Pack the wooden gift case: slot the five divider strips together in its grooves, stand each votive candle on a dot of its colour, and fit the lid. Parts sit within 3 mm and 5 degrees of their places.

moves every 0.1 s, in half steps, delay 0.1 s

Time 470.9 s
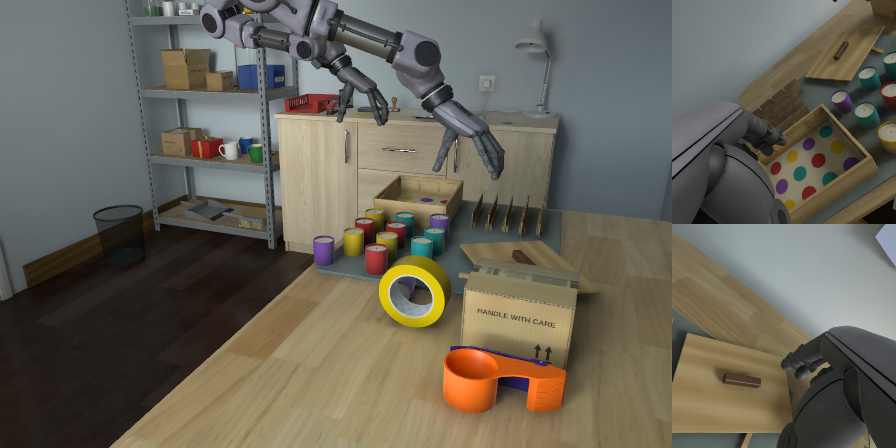C521 R565569510500600500592500460096t515488623i526605624m505606625r484606622l460602603e470482507 L518560611500600500408500540096t515512623i526395624m505394625r484394622l460398603e423495652

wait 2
Lr501511501l500502501
Lr504542494l505524507
Lr505563467l511553495
Lr504551447l512561467
Lr501523457l507539453
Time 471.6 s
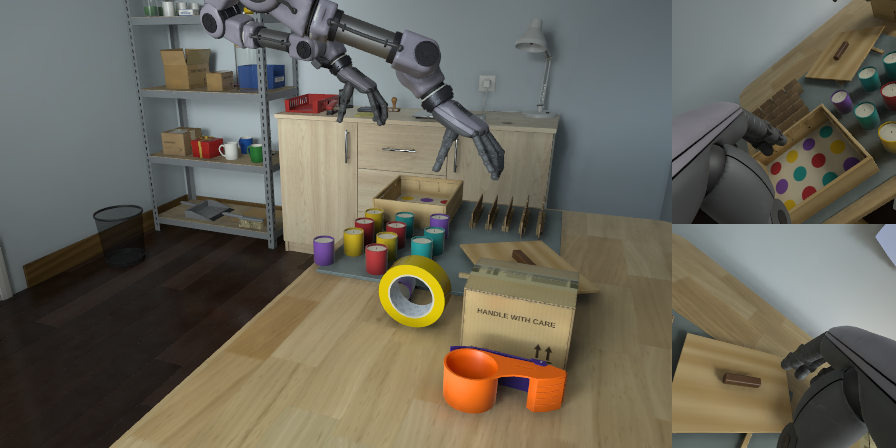C521 R565569510500600500592500460096t515488623i526605624m505606625r484606622l460602603e470482507 L518560611500600500408500540096t515512623i526395624m505394625r486422620l463412609e423495652

Lr500504478l502511465
Lr500501493l499498485
Lr500500495l500499494
R500498482499504496500 L511498496t500497501i500503501m500504500
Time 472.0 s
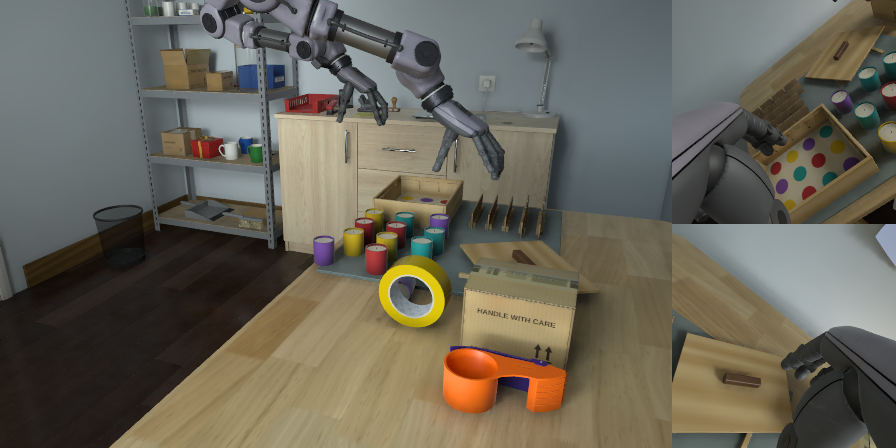C521 R565569510500600500592500460096t515488623i526605624m505606625r484606622l460602603e470482507 L518560611500600500408500540096t515512623i526395624m505394625r489461570l473462563e423495652

R496494450496508491500 L526494491500498500500t500493501i499507501m500507500
R490490418493514486500 L542490484500496500500t500490501i499510501m500510500
R489486402489518482500 L555488478500496500500t500489501i499510500m500511500
R484480397488518479500 L566486476500496500500t500490500i499510500m500511500
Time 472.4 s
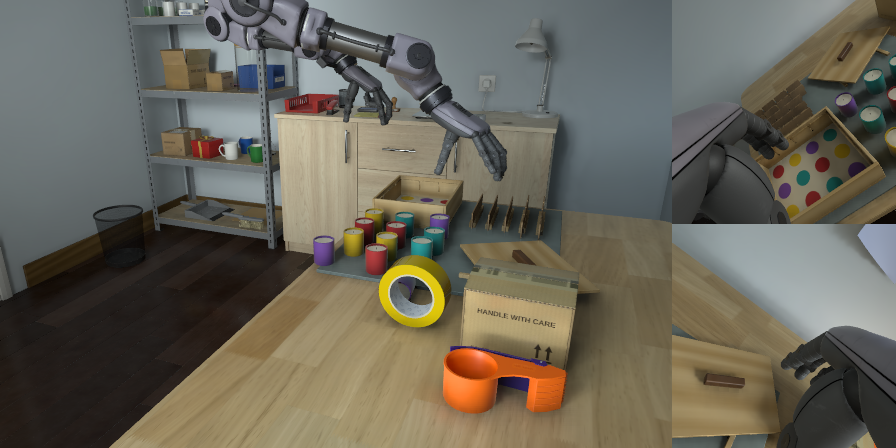C521 R564568502505600497589494455096t515488623i526605624m505606625r484606622l460602603e464489506 L522559609500600500408500538089t515505624i525402626m505401625r489460567l473463560e426498650

R474474397486518479500 L568484475500496500500t500489500i499510500m500511500
R464470403485516481500 L564484476500494500500t500489500i499511500m500511500
R458466406485514481500 L566484476500494500500t500489500i499510500m500511500
R456458414485512481500 L566486476500494498500t500489500i499510500m500511500
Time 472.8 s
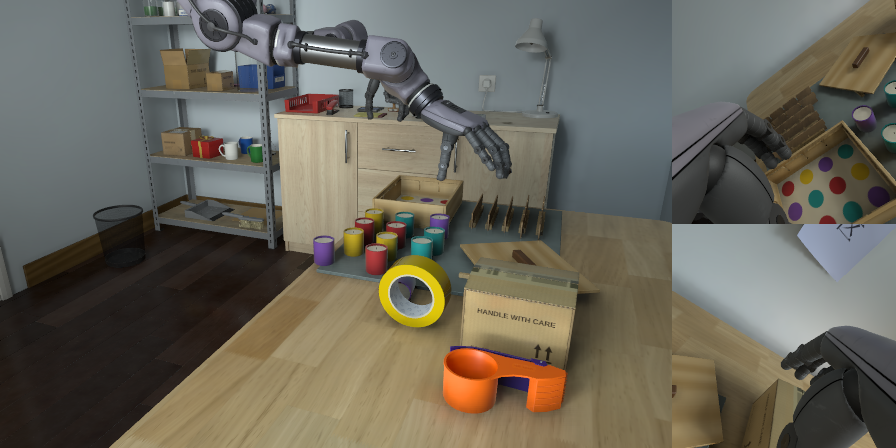C521 R560563480518597487581477446096t515488623i526605624m505606625r484606622l460602603e451499504 L536556604500600500406500535063t515492625i524415626m505415625r489460566l473463560e438504643

R449452420483512482500 L568484477t500490500i499510500m500511500
R443446427481512482500 L566484475502496500500t500490500i499511500m500511500
R440442435481510482500 L566484476502494500500t500490500i499511500m500511500
R436436440481508484500 L568484475500494500500t500490500i499507500m500505500
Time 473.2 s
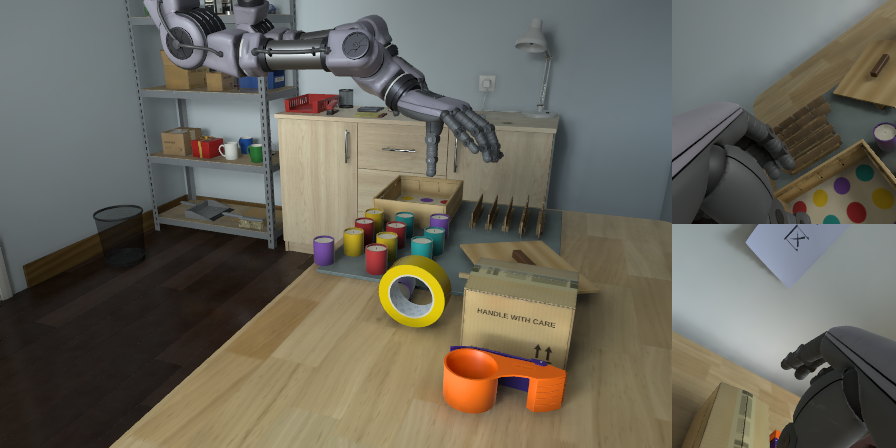C521 R552555465528593476574463443096t515488623i526605624m505606625r484606622l460602603e437507502 L547554600500600500406500533040t515481625i523426626m505427625r489460566l473463560e450509634

R436432453481506484500 L564486476500494500500t500496500i499506500m500505500
R434426462481504484500 L566486476500496498500t500496500m500503500
R431422466481504484500 L566486476500496498500t500497499i500504499m500502499
R433420476481502484500 L564486476500494498500t501489497i500506498m500505498r500500497l500500498
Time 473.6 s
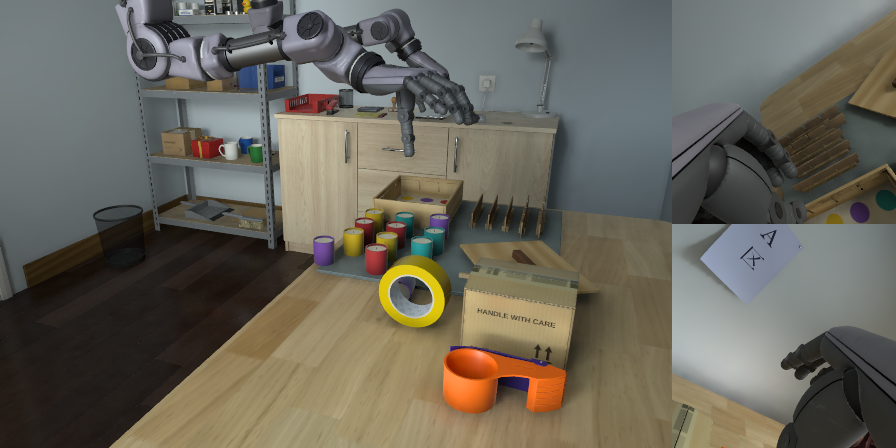C521 R539540454537585463565447445096t515488623i526605624m505606625r484606622l460602603e421511502 L561551595499600500404500529022t515472625i522436626m505435625r489460566l473463560e462510624

R435418487483500484500 L566484476500494500500t500498500i500500499m500501500r500500499l500500499
R436416495482500486500 L566484476500494500500t500497500i500501500m500502500
R434414501482500486500 L568484477t500494498i500503499m500503499r500499498l500499498
R435414507483498484500 L568484477500496498500t500502501i500498501m500499501r500500501l500500501
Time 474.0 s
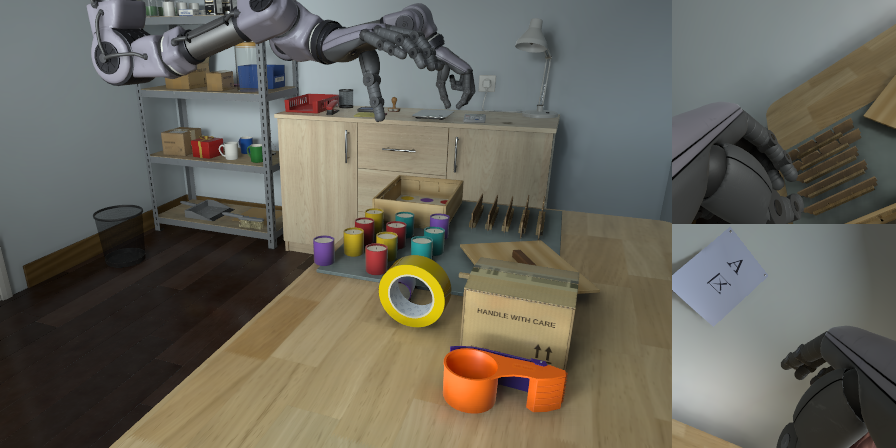C521 R524521449547574451557433454096t515488623i526605624m505606625r484606622l460602603e406513501 L576547589499600500403500525013t515467624i522439625m505439625r489460565l473463559e475508616

R438416514485496485500 L566486476502494498500m500498501
R439412520484496487500 L566484476500494498500
R442414525484496487500 L562486478500494500500i500499500
R448424526486494487500 L553488482
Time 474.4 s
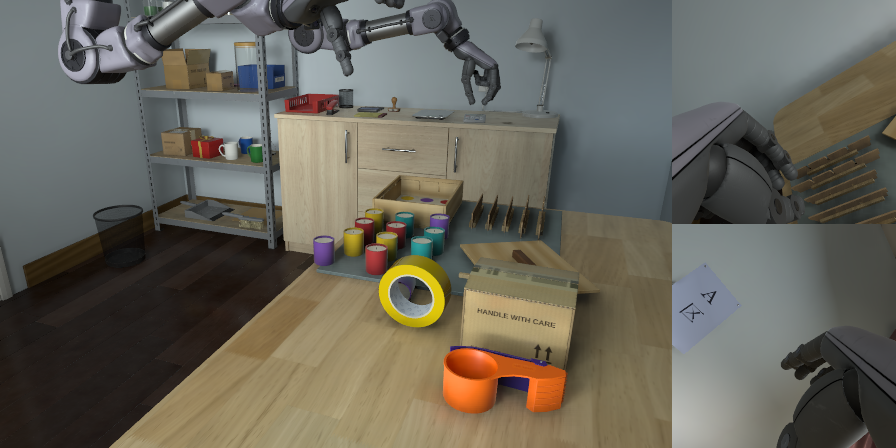C521 R511502451555562444551422463096t515488623i526605624m505606625r484606622l460602603e392512501 L590544584500600500402500522015t515468625i522438626m505438625r489460566l473463559e488504607

R455436520490496490500 L542490484500498498500
R471458513493498495500 L527494489500498498500
R487482505496498497500
hold
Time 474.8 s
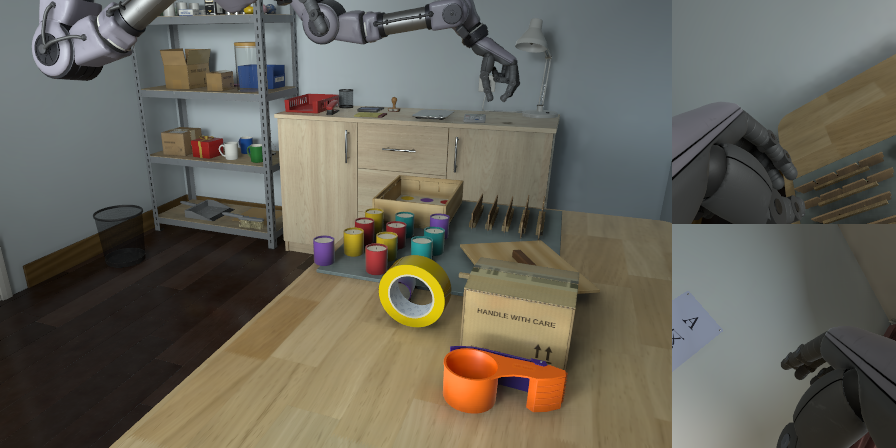C521 R502489456561554441546416471096t515488623i526605624m505606625r484606622l460602603e383510500 L599542581500600500402500520016t515468625i522438625m505438625r489460566l473463560e496499601

L500500500
hold
B500505497
B502517488
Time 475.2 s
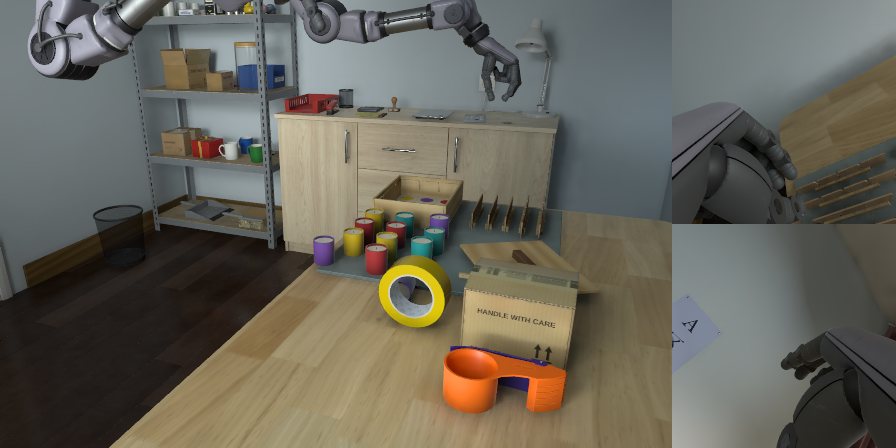C521 R502488456562553442546416472096t515488623i526605624m505606625r484606622l460602603e382510499 L599542581500600500402500519016t515468625i522438625m505438625r489460566l473463560e496499601

B504533476
B506547465
B507555458
B508558456
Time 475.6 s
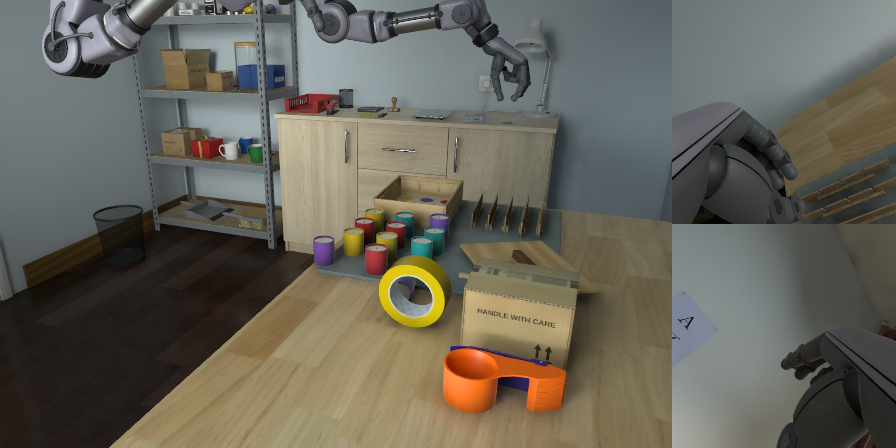C521 R501488459559553439545416470096t515488623i526605624m505606625r484606622l460602603e385510511 L605542580500600500403500524016t515468625i522438625m505438625r489460566l473463560e505499606

B508555459
R502500500 B506546466
B504532476
B502516487
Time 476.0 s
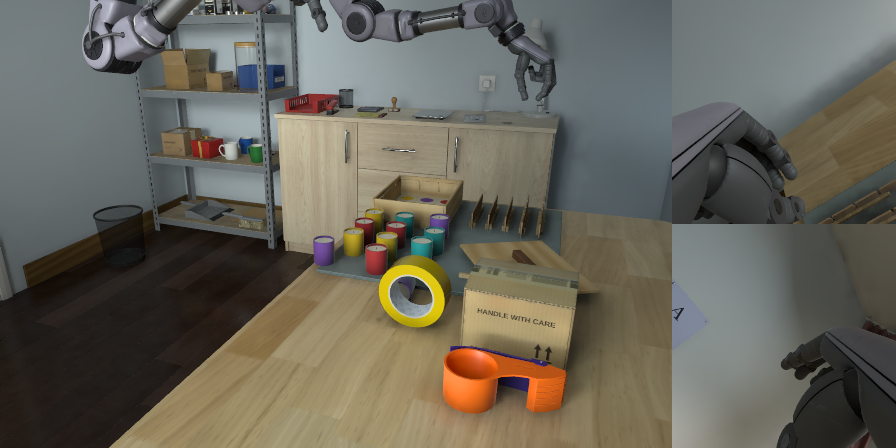C521 R502488471551553432540416464096t515488623i526605624m505606625r484606622l460602603e391510534 L620542578500600500407500536016t515468625i522438625m505438625r489460566l473463560e521499615

hold
hold
hold
hold
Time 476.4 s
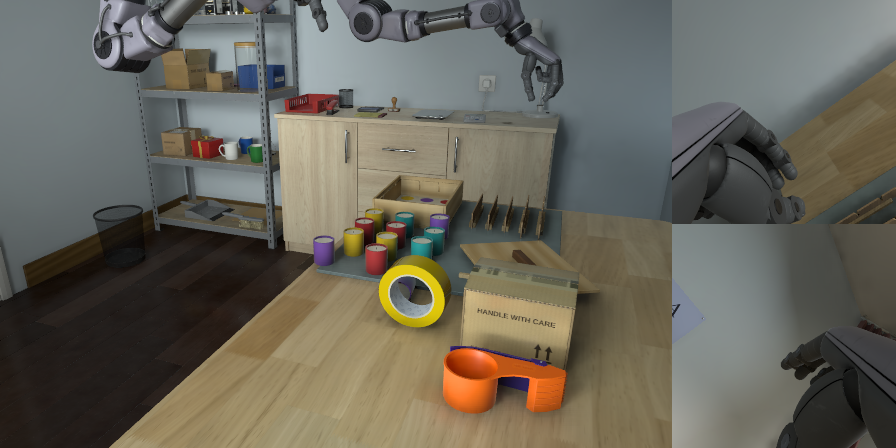C521 R501488472549553431540416463096t515488623i526605624m505606625r484606622l460602603e393510538 L622542576500600500408500538016t515468625i522438625m505438625r489460566l473463560e525499616

hold
hold
R500502500 L500502500
R500506500e500506500 L500506500e500506500
R500516500e500516500 L500516500e500516500
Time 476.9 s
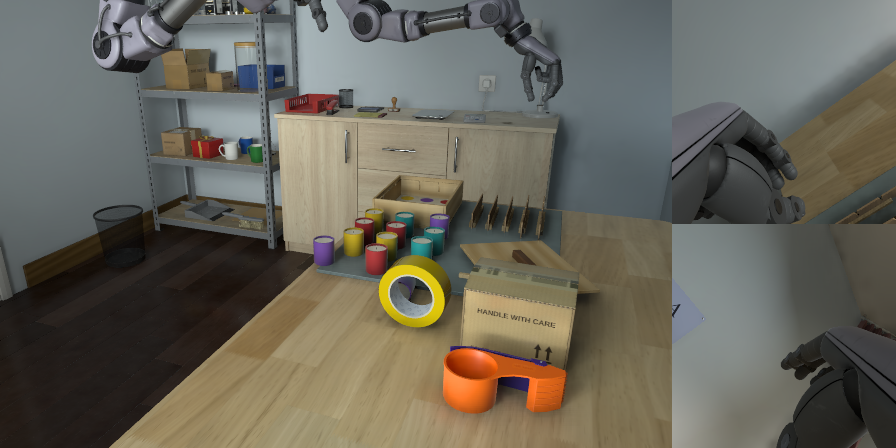C521 R501488472549553431539416463096t515488623i526605624m505606625r484606622l460602603e393510538 L622542576500600500408500538016t515468625i522438625m505438625r489460566l473463560e525499616

R500526500e500528500 L500526500e500528500
R500536500e500538500 L500536500e500538500
R500544500e500544500 L500544500e500544500
R500552500e498544504 L500552500e500546500
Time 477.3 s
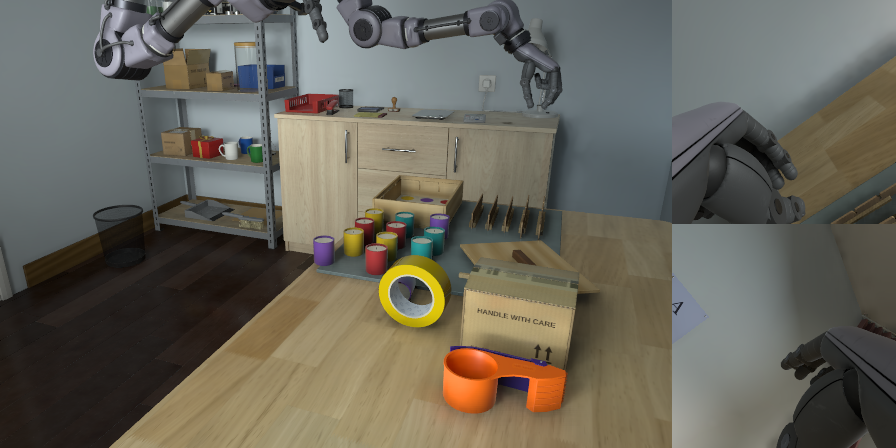C521 R501493472549553431539416463096t515488623i526605624m505606625r484606622l460602603e393515538 L622548576500600500408500538016t515468625i522438625m505438625r489460566l473463560e525504616

R500554500e498544506 L500554500e500544500
R500552500e498544506 L500552500e500544500
R500546500e500544502 L500546500e500544500
R500544500e500544500 L500542500e500544500
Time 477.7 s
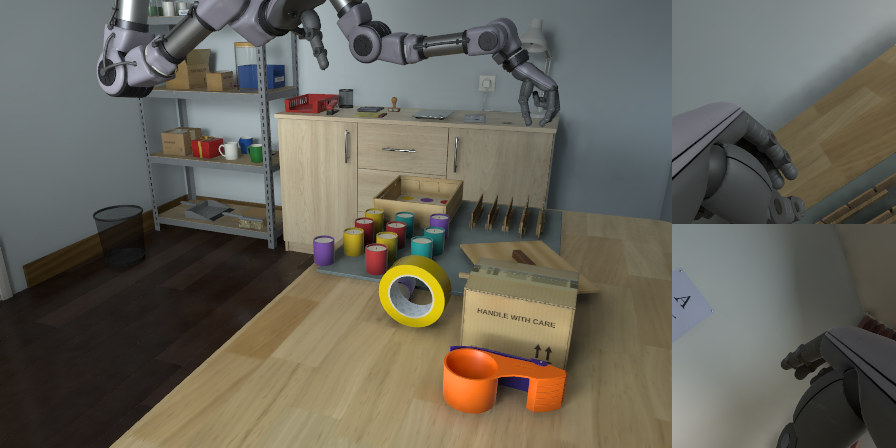C521 R501504472549553431539416463096t515488623i526605624m505606625r484606622l460602603e393524539 L622558576500600500408500538016t515468625i522438625m505438625r489460566l473463560e525513616

R500544500e500544500 L500544500e500544500
R500542500e500544498 L500542500e500544500
R500542500e500544498 L500542500e500544500
R500542500e500544498 L500542500e500544500
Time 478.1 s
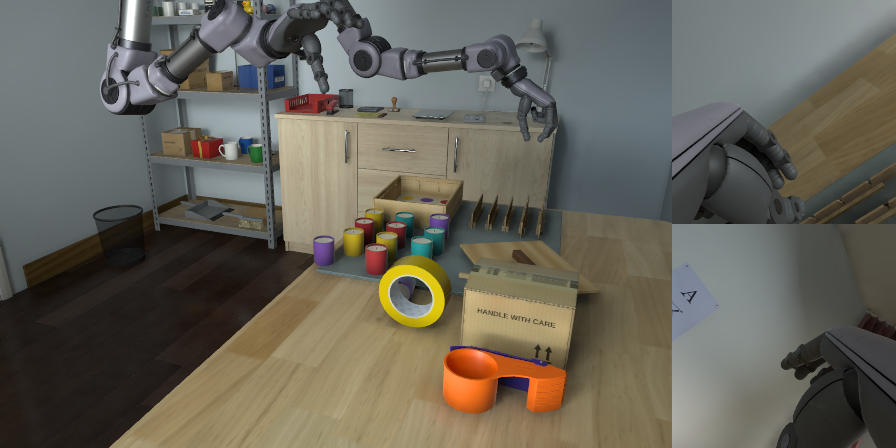C521 R501512472549553431539416463096t515488623i526605624m505606625r484606622l460602603e393533539 L622566576500600500408500538016t515468625i522438625m505438625r489460566l473463560e525522616

R500544500e500544500 L500544500e500544500
R500542500e500544498 L500544500e500546500
R500546500e500546500 L500544500e500546500
R500544500e500544500 L500544500e500544500
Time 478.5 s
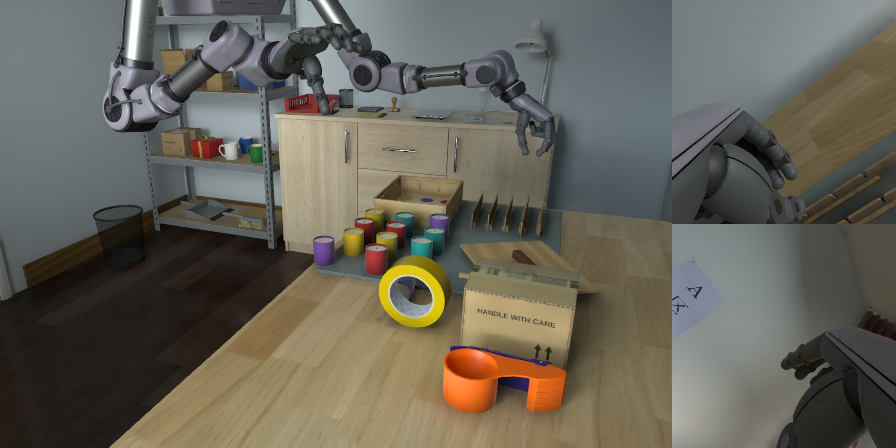C521 R501522472549553431540416463096t515488623i526605624m505606625r484606622l460602603e393542539 L622576576500600500408500538016t515468625i522438625m505438625r489460566l473463560e525531616

R500544500e500544500 L500544500e500544500
R500542500e500544498 L500542500e500544500
R500546500e500544500 L500546500e500546500
R500544500e500544500 L500544500e500544500
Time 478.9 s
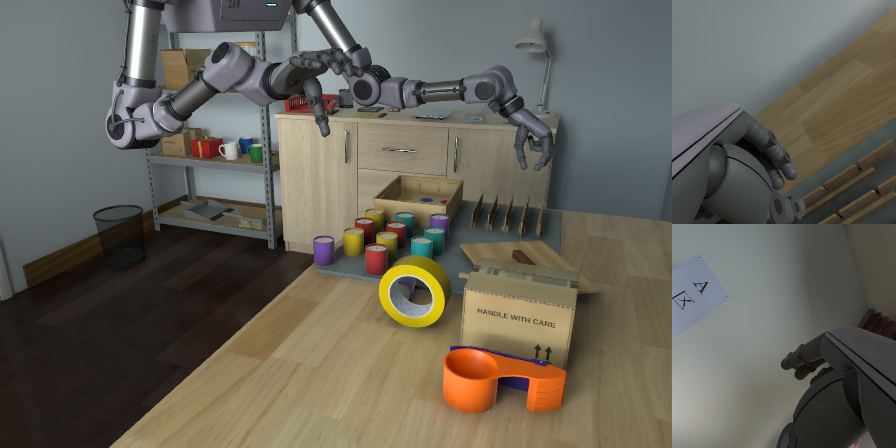C521 R501530472549553431539416463096t515488623i526605624m505606625r484606622l460602603e393552539 L622584576500600500408500538016t515468625i522438625m505438625r489460566l473463560e525540616

R500546500e500544500 L500546500e500544500
R500544500e500544500 L500542500e500544500
R500542500e500544500 L500542500e500544500
R500544500e500544500 L500544500e500546500
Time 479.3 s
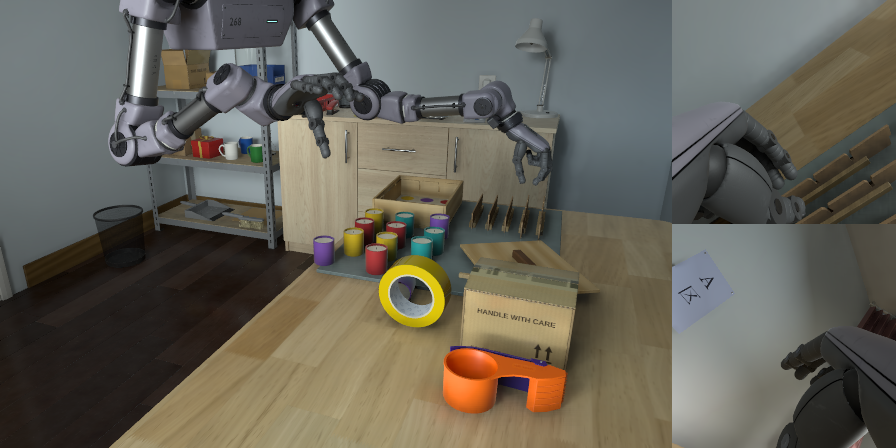C521 R501541472549553431539416463096t515488623i526605624m505606625r484606622l460602603e393561539 L622595576500600500408500538016t515468625i522438625m505438625r489460566l473463560e525549616

R500542500e500544498 L500542500e500544500
R500536500e500544494 L500536500e500544500
R500526500e502540492 L500528500e500540500
R500518500e502528494 L500518500e500528500
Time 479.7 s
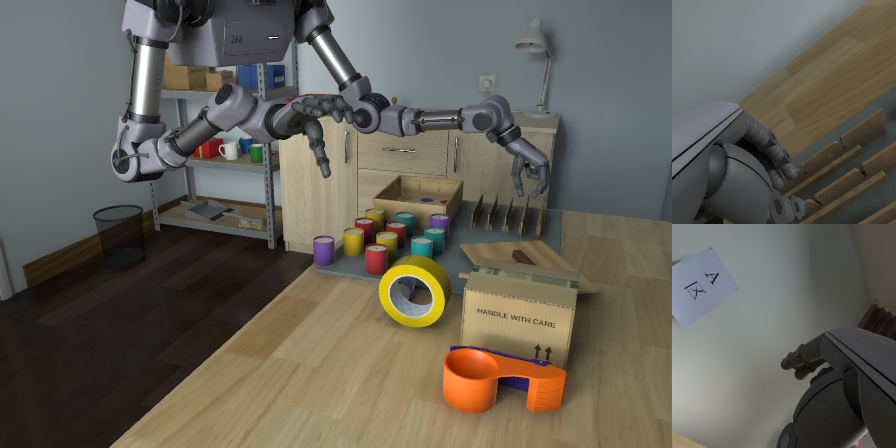C521 R501549472549553431539416463096t515488623i526605624m505606625r484606622l460602603e393570539 L622603576500600500408500538016t515468625i522438625m505438625r489460566l473463560e525558616

L500508500
hold
hold
L498520496
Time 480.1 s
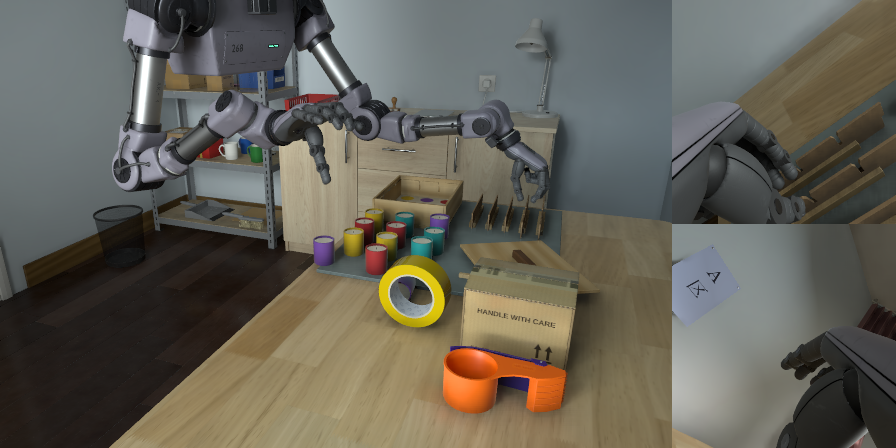C521 R501551472549553431539416463096t515488623i526605624m505606625r484606622l460602603e393573538 L622605576500600500408500538016t515468625i522438625m505438625r489460566l473463560e525562616

L494538492
L494546492
L498540496
L500524500
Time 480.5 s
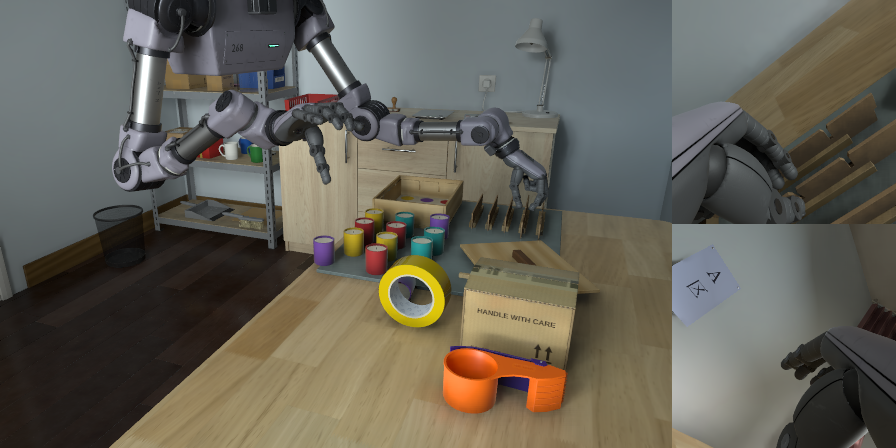C521 R501551472549553431539416463096t515488623i526605624m505606625r484606622l460602603e393573538 L621610575500600500408500538016t515468625i522438625m505438625r489460566l473463560e524562615

hold
hold
hold
Lt500497500i500501500m500502500
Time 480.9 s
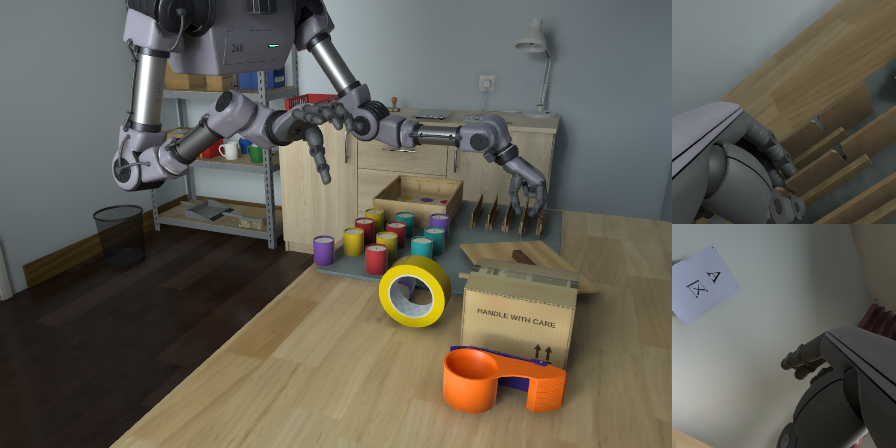C521 R501551472549553431539416463096t515488623i526605624m505606625r484606622l460602603e393573538 L621614575500600500408500538016t515468625i522438625m505438625r489460566l473463560e524562615

Lt500493500i500505500m500505500
Lm500505500
Lt500494500i500505500m500505500
Lt500494500i500505500m500505500
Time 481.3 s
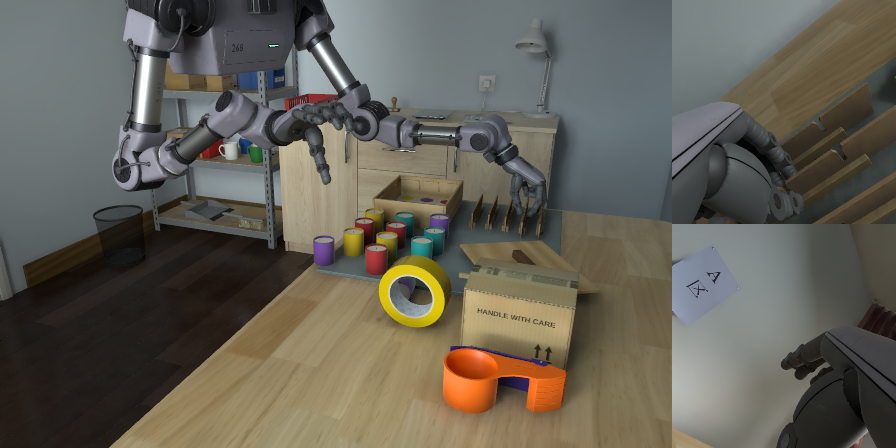C521 R501551472549553431540416463096t515488623i526605624m505606625r484606622l460602603e393573538 L621614575500600500408500538007t515463625i521441625m505442625r489460566l473463560e524562615

Li500505500m500505500
L502496500t500498500i499505500m500503500
L500472500t500492497i500503499m500503498
L500440502t502482493i500506497m500507496r500500497l500500498
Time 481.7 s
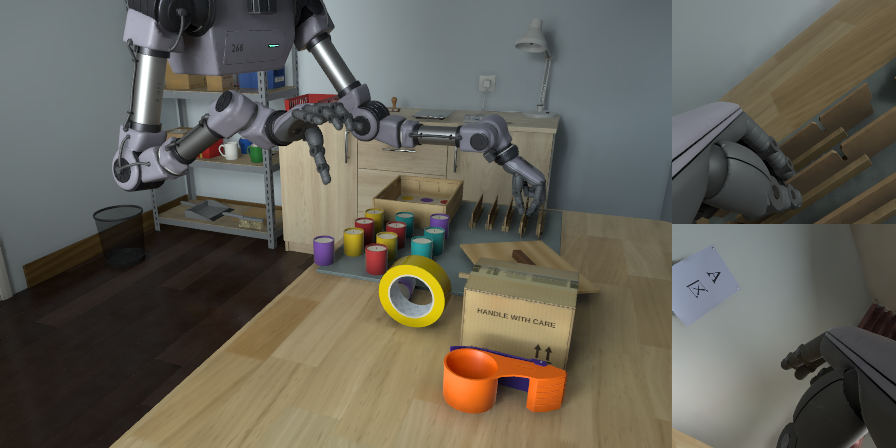C521 R501551472549553431540416463096t515488623i526605624m505606625r484606622l460602603e393573538 L621614575500600500408500538000t515461626i521445626m505445626r489460566l473463560e524562615

L498414502t503473488i499510495m500511494
L488406506t503474488i499513494m500511494r500500497l500500497
L458432516500502500500i499514494m500512493r500500497
L426466530500502498500r500500497l500500498
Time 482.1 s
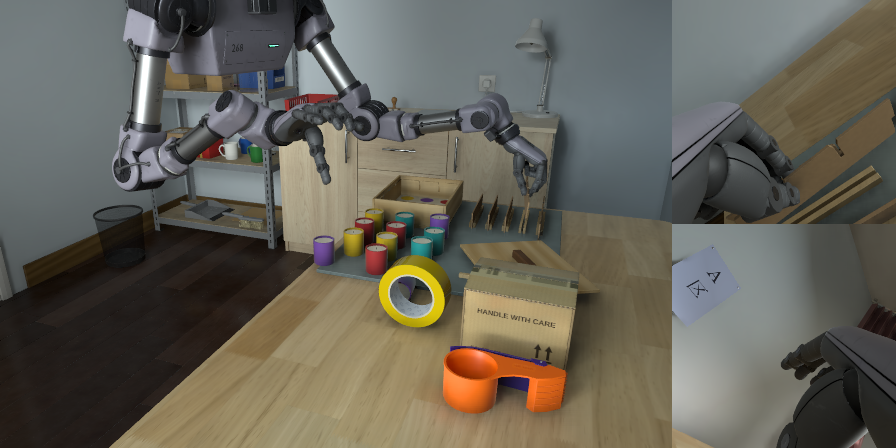C521 R502551472549553431539416463096t515488623i526605624m505606625r484606622l460602603e393573538 L620598576501600500408501538000t515457624i521445625m505446625r489460563l473463557e524562616

L404494540498502498500r500500497l500500498
L398502542498502498500m500512494r500499497l500500498
L402504540498502498500
L402504540498502498500i499514494r500499497l500499498
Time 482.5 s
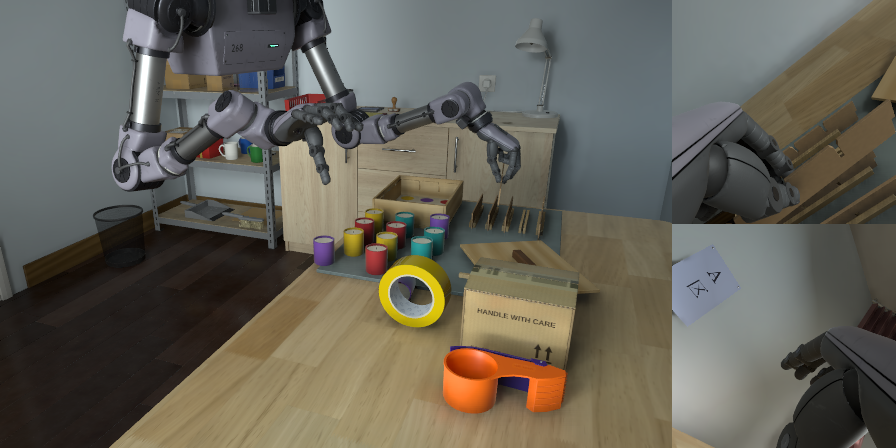C521 R501551472549553431540416463096t515488623i526605624m505606625r484606622l460602603e393573538 L603594583503600499408503539000t515458624i521445625m505446625r489460559l473463555e510570627

L402504542498504498500
L398504544
L400506544500502498500t504475489r500499499l500499498
L404508540498502498500
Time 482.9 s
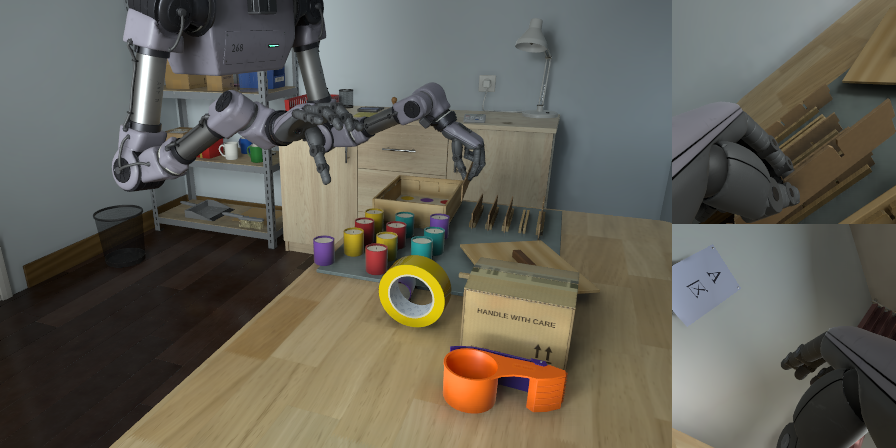C521 R501551472549553431540416463096t515488623i526605624m505606625r484606622l460602603e393573538 L583594591505600498409506541000t515458624i521445625m505446625r488459557l473462553e492575639

L418510532498502498500
L436512526
L464508514
hold
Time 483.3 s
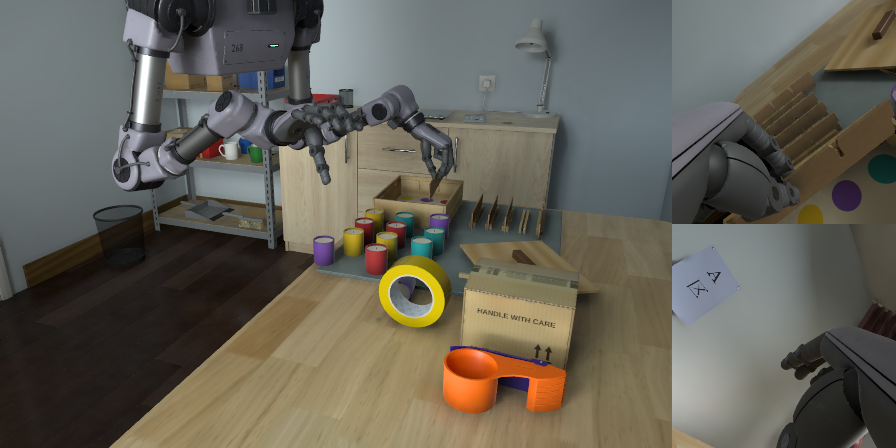C521 R501551472549553431540416463096t515488623i526605624m505606625r484606622l460602603e393573538 L568596598507600497409508541000t515458624i521445625m505446625r488458556l472461551e474574648

hold
hold
hold
L498512502502506500500
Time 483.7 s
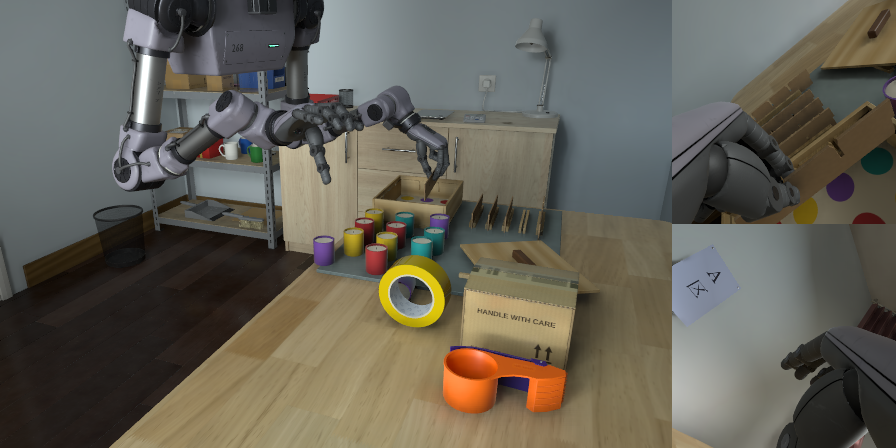C521 R501551472549553431539416463096t515488623i526605624m505606625r484606622l460602603e393573538 L565596599507600497409508542000t515458624i521445625m505446625r488458556l472461551e473574649

L496520502502510500500
L496524502502508502500
L498520500
L498512496
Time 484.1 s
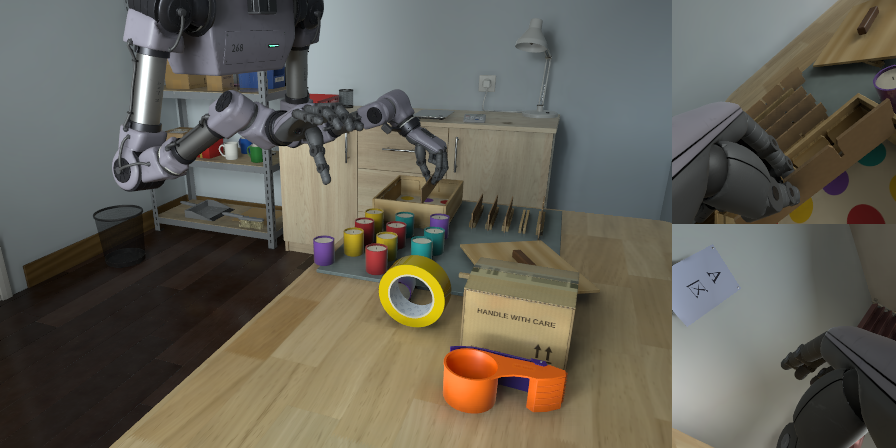C521 R501551472549553431540416463096t515488623i526605624m505606625r484606622l460602603e393573538 L564599599506600498411507546000t515458624i521445625m505446625r488458556l472461551e472573651

L498508494
L500514496496500500500
L502520500494500502500
L502518506
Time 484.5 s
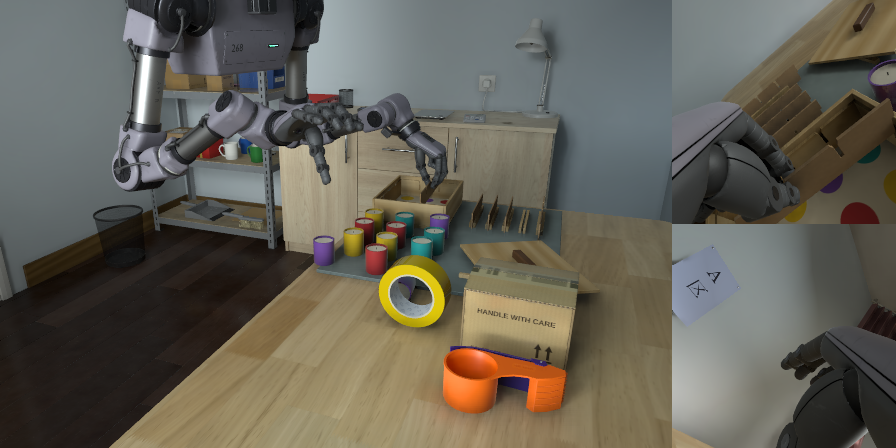C521 R501551472549553431540416463096t515488623i526605624m505606625r484606622l460602603e393573538 L564602598506600498411506546000t515458624i521445625m505446625r488458556l472461551e471574650

L502508508
L500504504498500500500
hold
L500504500
